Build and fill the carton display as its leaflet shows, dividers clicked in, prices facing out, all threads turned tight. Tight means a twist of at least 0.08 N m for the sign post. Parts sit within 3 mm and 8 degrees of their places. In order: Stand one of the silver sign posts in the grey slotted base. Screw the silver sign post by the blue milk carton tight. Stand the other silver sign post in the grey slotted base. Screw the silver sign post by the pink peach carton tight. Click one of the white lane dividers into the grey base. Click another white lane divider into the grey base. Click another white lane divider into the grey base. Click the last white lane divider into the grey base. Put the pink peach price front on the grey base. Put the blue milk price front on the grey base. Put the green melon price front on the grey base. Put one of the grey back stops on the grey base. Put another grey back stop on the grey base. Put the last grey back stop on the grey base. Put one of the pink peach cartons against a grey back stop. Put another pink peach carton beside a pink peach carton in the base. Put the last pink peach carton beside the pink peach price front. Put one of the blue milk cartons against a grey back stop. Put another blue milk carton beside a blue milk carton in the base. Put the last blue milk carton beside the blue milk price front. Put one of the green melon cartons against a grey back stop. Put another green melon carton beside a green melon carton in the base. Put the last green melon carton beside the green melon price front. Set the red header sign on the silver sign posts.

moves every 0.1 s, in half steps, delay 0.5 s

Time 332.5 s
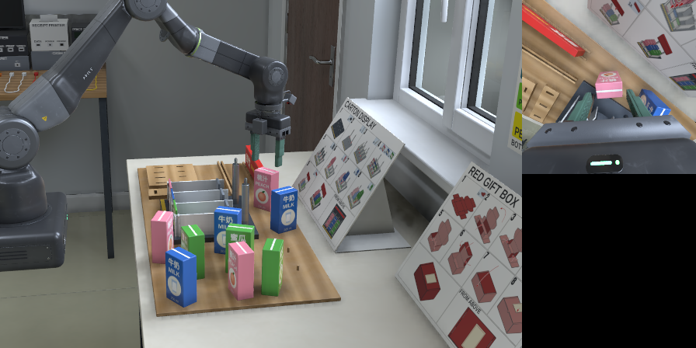C521 R508661694500600500581500441063e433554669

R496516497
R496534497500502500500
R498540497
R499532498
R499518498
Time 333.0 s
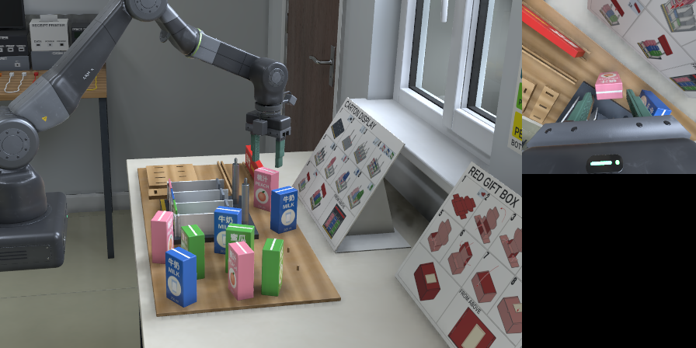C521 R508661694500600500581500441063e433554669

R497506499
hold
hold
R499498498500500500482
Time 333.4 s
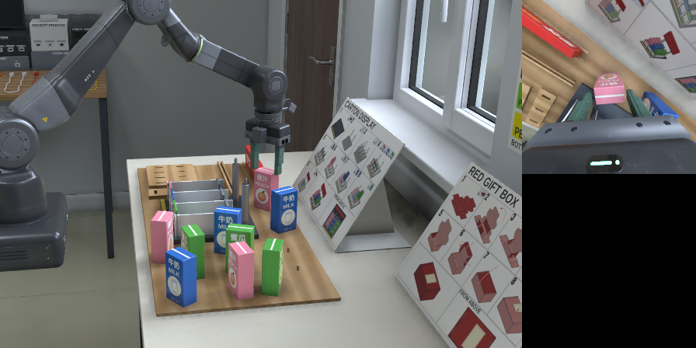C521 R508668694500600500580500440063e436557671

hold
hold
hold
hold
hold
